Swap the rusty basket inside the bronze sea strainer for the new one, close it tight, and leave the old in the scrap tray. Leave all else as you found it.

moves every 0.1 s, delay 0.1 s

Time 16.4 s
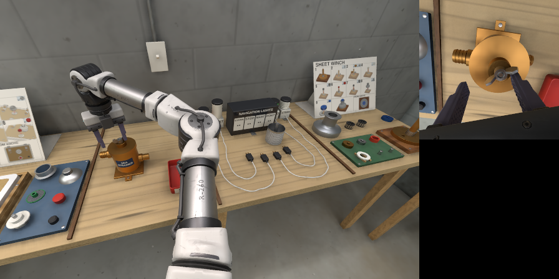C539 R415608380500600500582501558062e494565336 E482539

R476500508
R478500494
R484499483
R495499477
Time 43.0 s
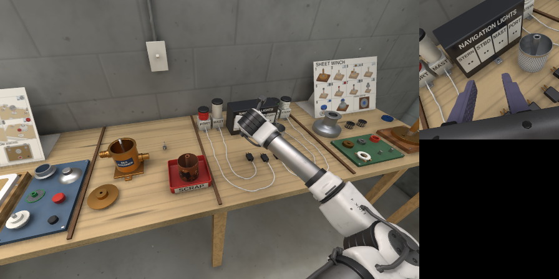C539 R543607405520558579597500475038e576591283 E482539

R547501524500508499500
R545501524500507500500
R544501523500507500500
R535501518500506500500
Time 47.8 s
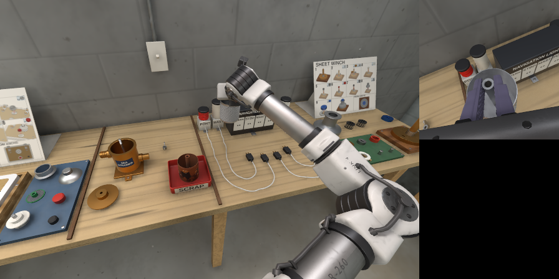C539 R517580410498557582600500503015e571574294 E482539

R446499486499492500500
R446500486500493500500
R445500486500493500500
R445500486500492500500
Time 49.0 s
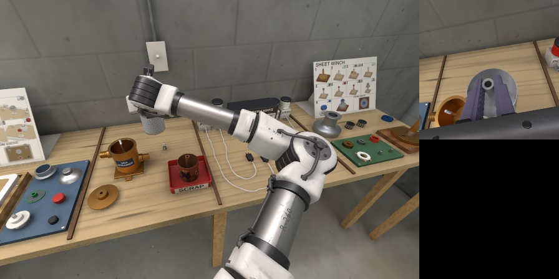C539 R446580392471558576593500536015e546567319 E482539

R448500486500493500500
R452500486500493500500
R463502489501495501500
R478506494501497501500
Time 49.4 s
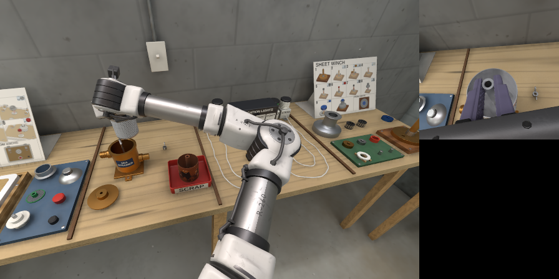C539 R424580386463558573589500546015e532566327 E482539

R490508497500498500500
hold
hold
R500499500
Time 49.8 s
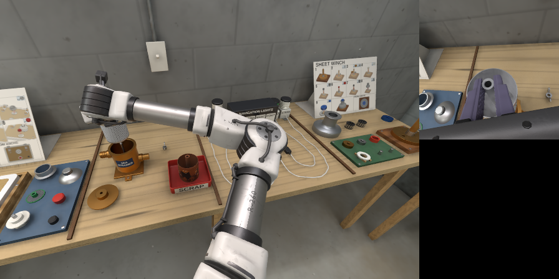C539 R417583384460557572587500549015e528567329 E482539

hold
R500501500
R500503499
R500504499
R500505500
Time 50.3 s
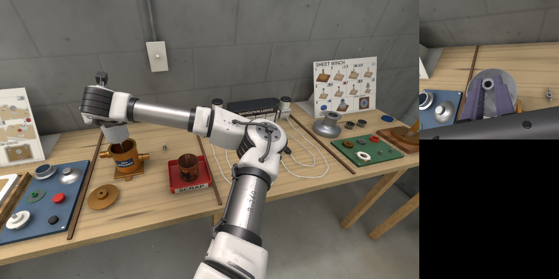C539 R417583384460557572587500549015e528567329 E482539

R500506500
R500506500
R500504500
R500503500
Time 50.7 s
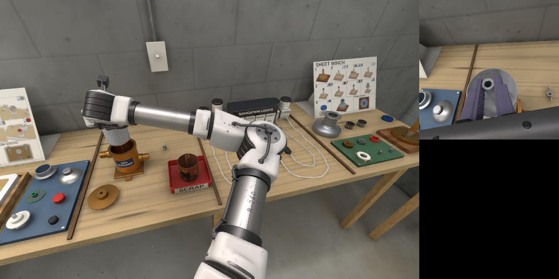C539 R417586384460558572587500549015e528568329 E482539

hold
hold
hold
R500507499
R500517499
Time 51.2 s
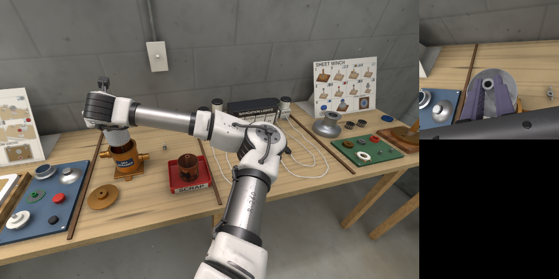C539 R417587384460557572587500549015e528569329 E482539

R500528500
R500536500e504516500
R501539500
R501538500
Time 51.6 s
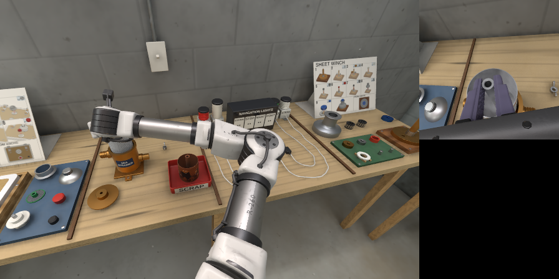C539 R417598384460557572587500549015e529574329 E482539

R501535500
R500530500
R500521500
R501513500
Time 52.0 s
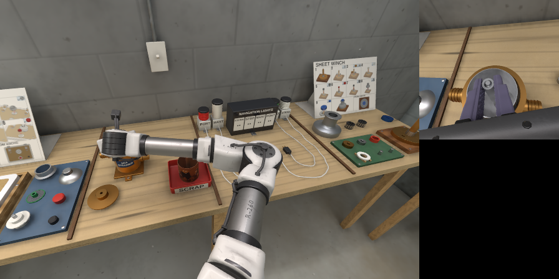C539 R417613384460557572587500549015e530583329 E482539

hold
R500501499
hold
hold
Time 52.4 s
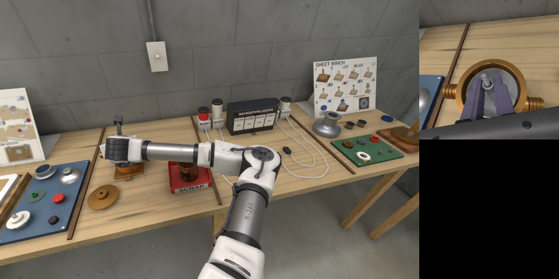C539 R417616384460557572587500549015e530586329 E482539

R500501500500500500527
hold
hold
hold
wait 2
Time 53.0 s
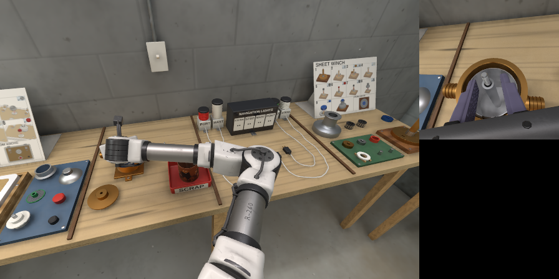C539 R417616384460557572587500549040e530586329 E482539

R500497500
R502489496
R505481491
R507473485500499500500e509481497
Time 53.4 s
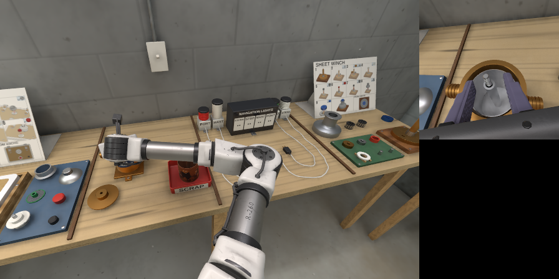C539 R418613383460557572587500548042e531585329 E482539

R505469480500496500500
R500479475500492500500
R495492471500487500500
R491500469501483500500
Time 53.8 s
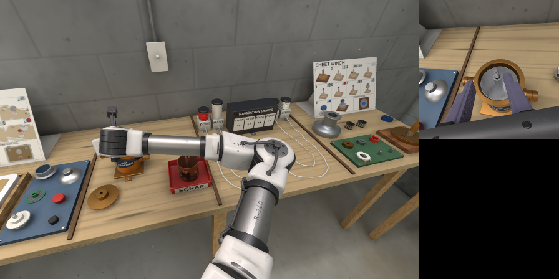C539 R419603373454557568583500556042e535578327 E482539

R489503467501481500500
R489506465500481501500
R489508464500481501500e512504493
R490514465500481501500e510506493
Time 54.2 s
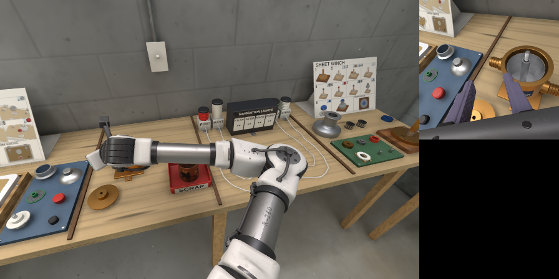C539 R415605359437556553565500576042e541580324 E482539

R490522467500482501500e509511494
R493534474500486500500e507520495
R495542482500490500500e505527495
R497540490500494500500e501526496
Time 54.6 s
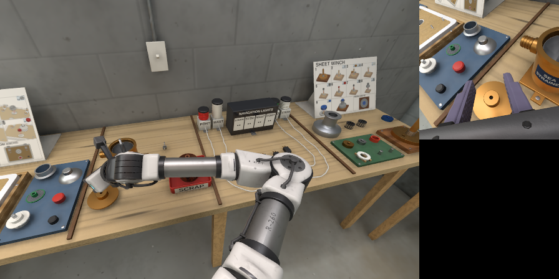C539 R411616346426555537545500589042e545585321 E482539

R499530497e501519497
R500516500e501511498
Re501504499
hold
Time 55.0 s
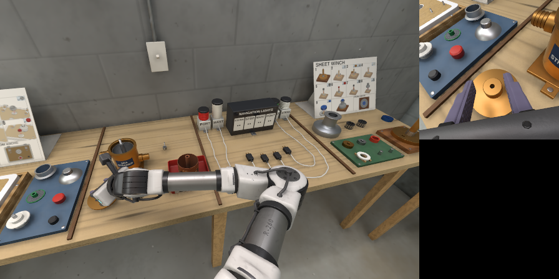C539 R410627344424555535542500591042e545594320 E482539

R500500500
R500501500500500500512
R497506501
R494512503
R490519504
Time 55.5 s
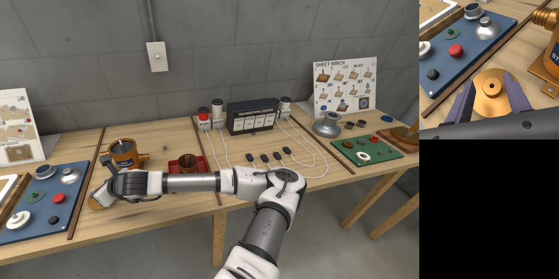C539 R409629345424555535542500591042e545596320 E482539

R489523505e489514504
R492520504
R496514502
R498507500
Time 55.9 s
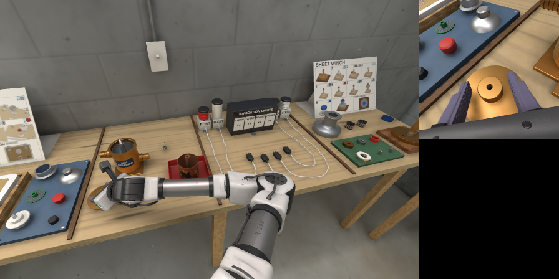C539 R406637346424555535542500591054e541601321 E482539

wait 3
R501500500500500500460
R500500500500500500460
R500500500500500500460
hold
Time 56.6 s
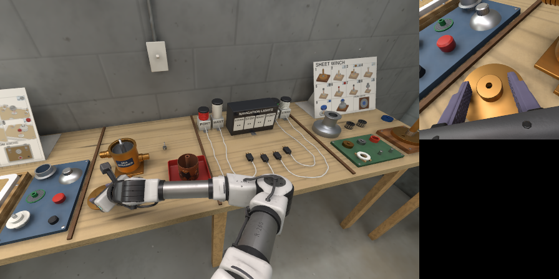C539 R405638346424555535542500591054e540603321 E482539

R500500500500500500460
R500500500500500500490
R500495500500501500490
R500486500500501500490
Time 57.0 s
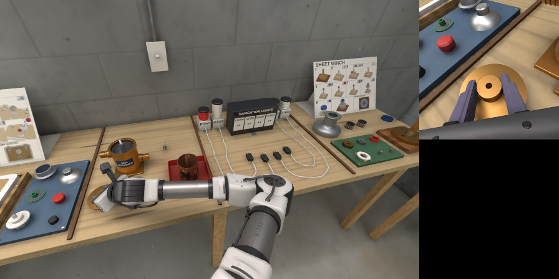C539 R405638346424555535542500591035e540603321 E482539

R500471501500503500500
R501457501500508501500e495483507
R501449501500512501500e490480510
R501447502501513501500e488478511
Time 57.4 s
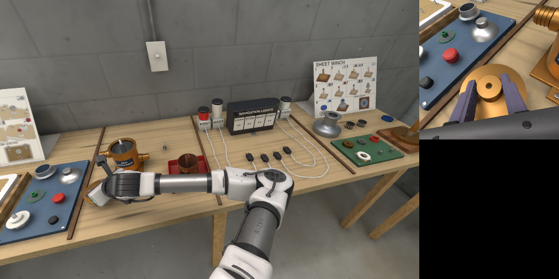C539 R406627347427555539548500588035e539598323 E482539

R502448506501513500500e485475512
R504451513500514500500e485473511
R507460523500515501500e489475507
R511471535501515501500
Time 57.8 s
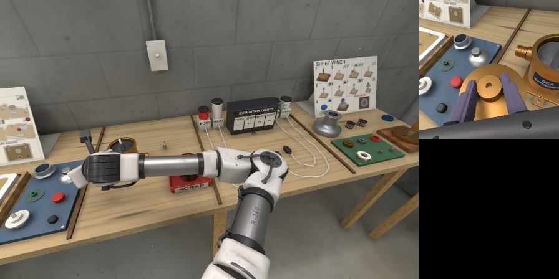C539 R407605350436556553564500577035e533586328 E482539

R514483543501514501500
R515493549500514500500
R514497550500513500500
R514498546500512500500
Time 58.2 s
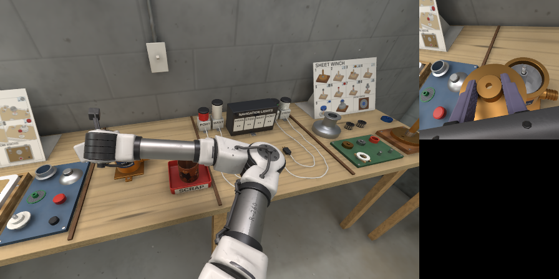C539 R412599368449555566579500561035e531583329 E482539

R512502536501509500500
R508508523501506500500
R504514511
R501517503e502507499
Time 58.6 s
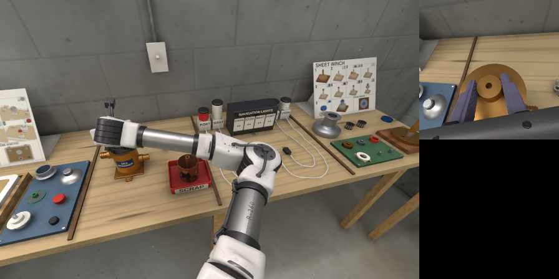C539 R417601383459555572587500549035e529584329 E482539

R500514500
hold
hold
R501499499
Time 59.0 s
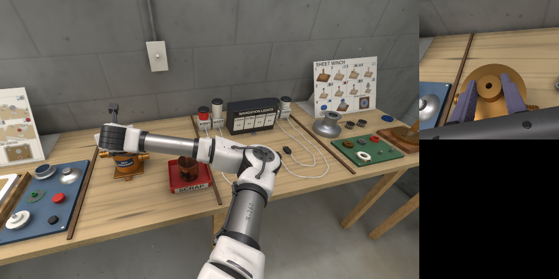C539 R417605384459555573587500549035e530585329 E482539

hold
hold
R500501499
R501504499
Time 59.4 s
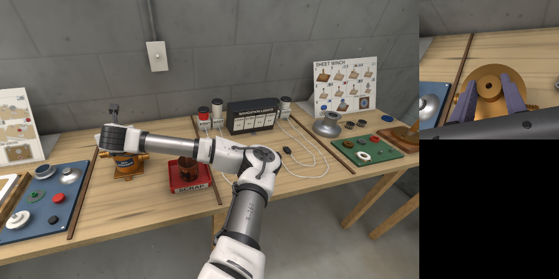C539 R417606384459555573587500549035e530586329 E482539

R501507499
R500509499
R500510499
R500509500
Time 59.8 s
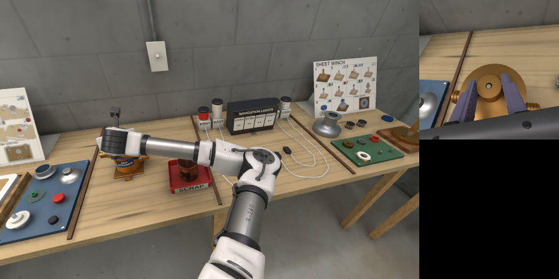C539 R418609384459555573587500549035e530588329 E482539

R501507500
R501504500
R500501499500501500500
hold
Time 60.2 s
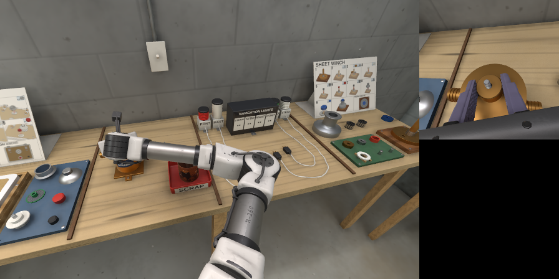C539 R418612384459555573587500549035e530590329 E482539

hold
R500502500500500500511
hold
hold
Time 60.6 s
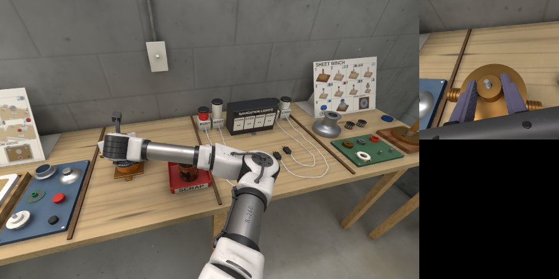C539 R418612384460555573588500548036e530590329 E482539

hold
R500500499
R503493495
R506485491
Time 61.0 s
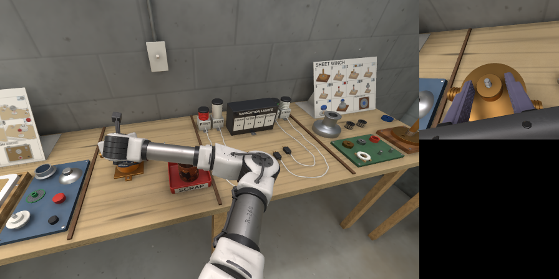C539 R418612384460555573588500548046e530590329 E482539

R509478489499500500500
R511477490498500499500
R514486501495501497500
R517495514491503495500e502481500
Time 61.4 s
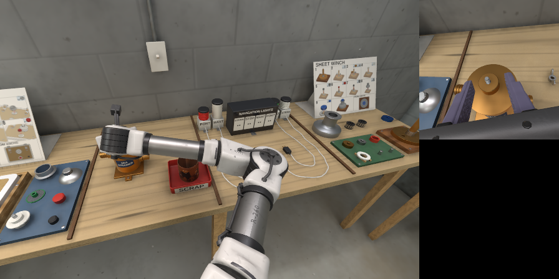C539 R422603380460557572588500548046e533586328 E482539

R520501524487503493500
R522503528485503492500
R524504530485504492500
R524504530485504492500
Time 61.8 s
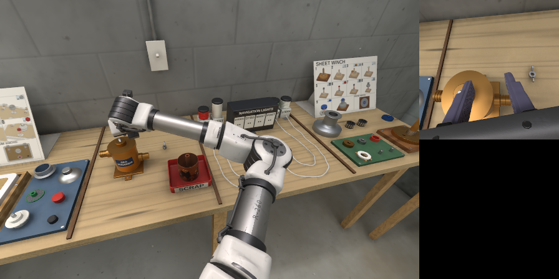C539 R431603390471574561590500544046e533578328 E482539

R524504530484504492500
R523505529484504493500
R522508526484504493500
R520511523484503493500
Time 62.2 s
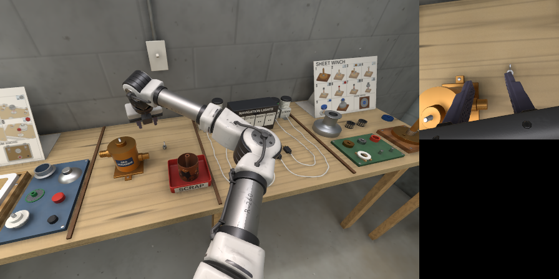C539 R441605403483589543592500539046e527573330 E482539

R517516518484503494500
R514521513484504494500
R510527508484504494500
R506531504484504494500
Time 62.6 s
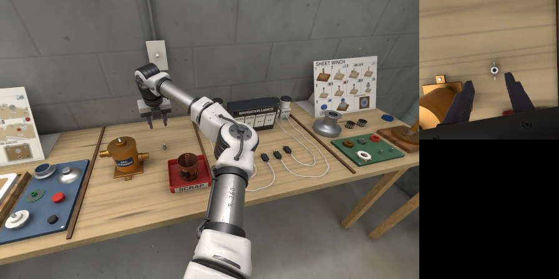C539 R448613410493598520594500534046e515572334 E482539

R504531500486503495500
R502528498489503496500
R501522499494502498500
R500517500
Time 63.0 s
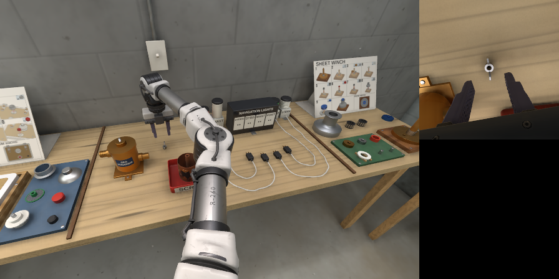C539 R449626410500600500595500530046e502576336 E482539

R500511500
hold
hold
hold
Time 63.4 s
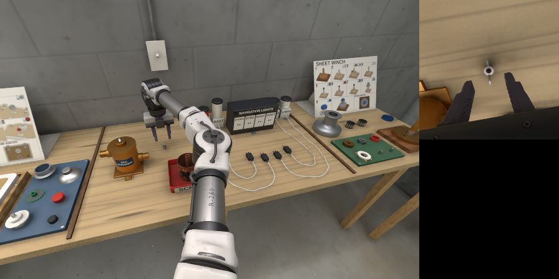C539 R450629410500600500595500530046e501578336 E482539

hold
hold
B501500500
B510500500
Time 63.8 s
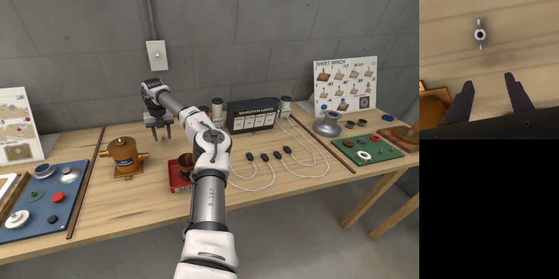C539 R450629410500600500595500530046e501578336 E482539

B525500500
B537500500
B539500500
B530500500
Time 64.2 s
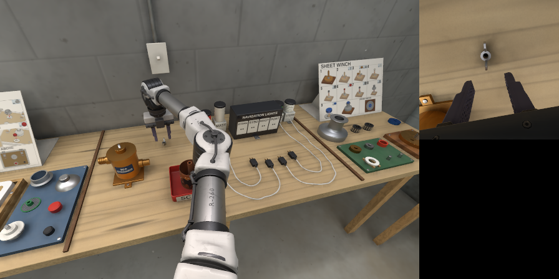C540 R450629410500600500595500530046e502578334 E482539

B514500500
hold
hold
hold
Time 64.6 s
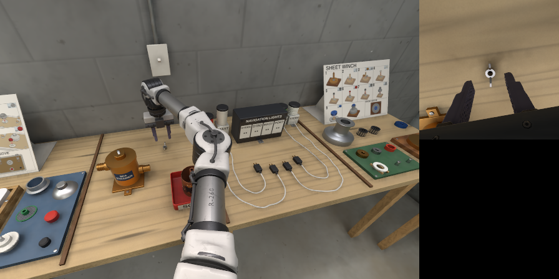C539 R449629410500600500595500530046e501578337 E482539

hold
hold
hold
R500507500
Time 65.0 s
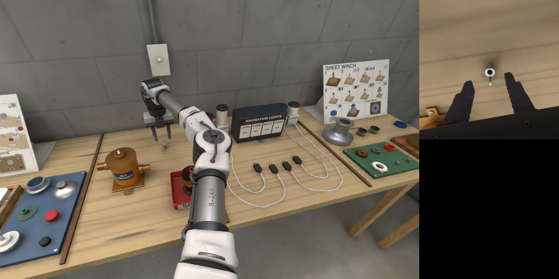C539 R450629410500600500595500530046e501578336 E482539

R501515500
R501522499
R501525499
R501522499
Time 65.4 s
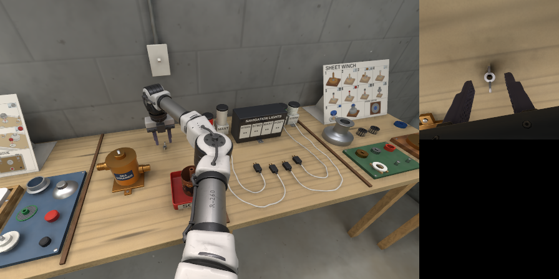C539 R450636410500600500595500530046e502581336 E482539

R501516500
R500508500
hold
R500500500
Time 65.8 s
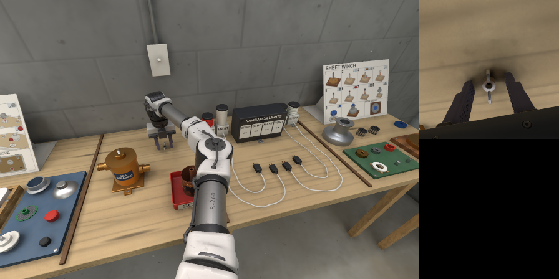C539 R450642410500600500595500530046e503584336 E482539

hold
R500500500500500500460
R500500500500500500460
R500500500500500500460
hold
R500500500500500500465
hold
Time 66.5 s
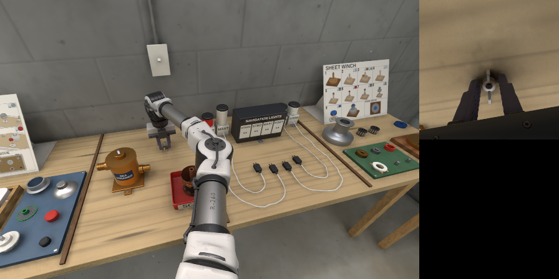C539 R450642410500600500595500530020e503584336 E482539

hold
hold
R500498500
R500489500
R500478500500499500500
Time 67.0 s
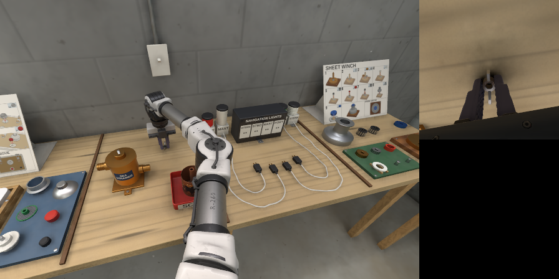C539 R450641410500600500595500530017e503584336 E482539

R500464500500497500500
R500453500500495500500
R500447499500495500500
R499447498500495500500
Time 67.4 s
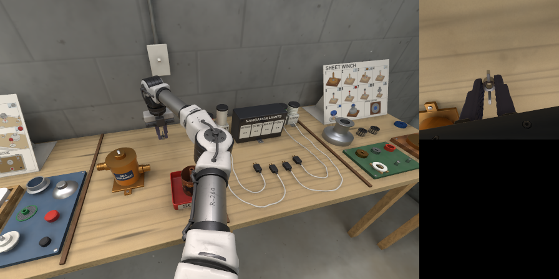C539 R450624410500600500594500535017e502577336 E482539

R494452491499494500500
R489459483499493500500
R482471471500493500500
R477482462500494500500
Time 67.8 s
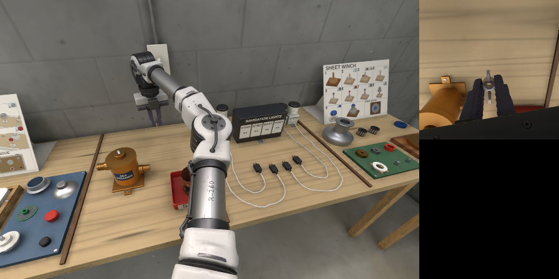C539 R447605405500600500590500543017e501566335 E482539

R474491457500494500500e512491498
R472497455499495500500e509491497
R472499454499495500500
R472499455500494500500e502492498
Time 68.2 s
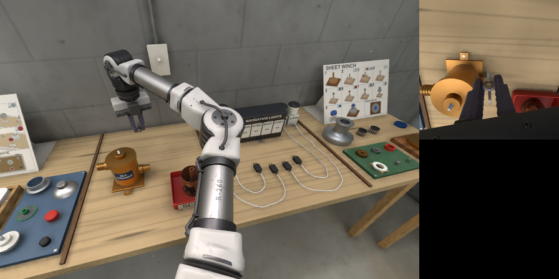C539 R435601386500600500586500551017e506562334 E482539

R474500458500495500500e500486497
R478501463499496500500e497489498
R485505475
R492509487499498501500
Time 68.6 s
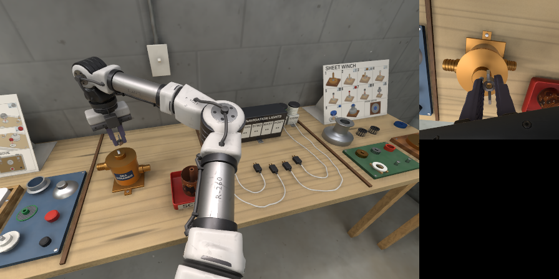C539 R425601369500600500582499557017e507558333 E482539

R497507495
R499503499500500500500
hold
hold
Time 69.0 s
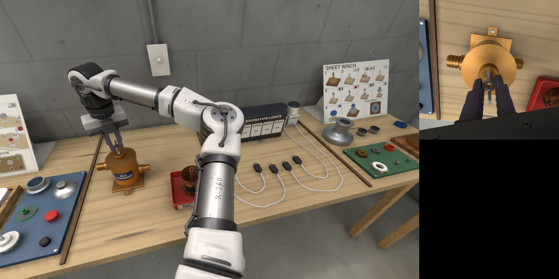C539 R424604367500600500582500557017e506559333 E482539

R500502500
R500504500
R500506500
R500506500
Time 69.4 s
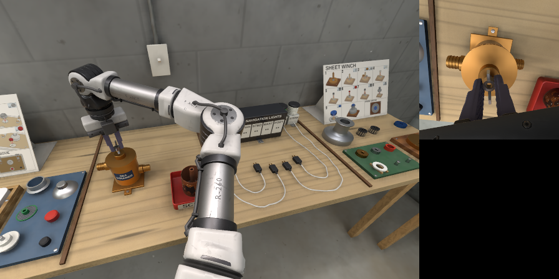C539 R424605367500600500582500557017e506559333 E482539

R500506500
R500506500500503500500
R500504500500519500500
R500501500500537500500
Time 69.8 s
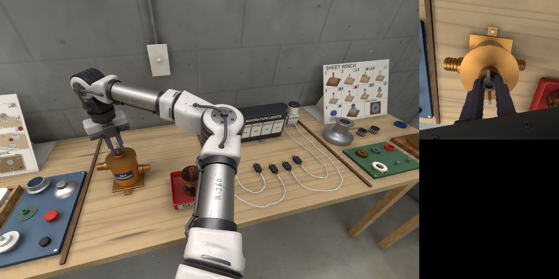C539 R424607367500600500585500553017e507561334 E482539

R499501500500545500500
R499501500500546500500
R499501500500547500500
R499501500500544500500
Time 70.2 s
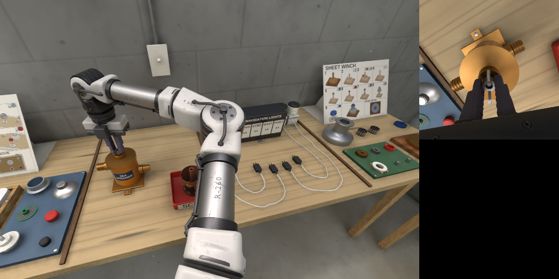C539 R424607367500600500599500490017e507558333 E482539

R499501500500527500500
R499501500500510500500
hold
hold
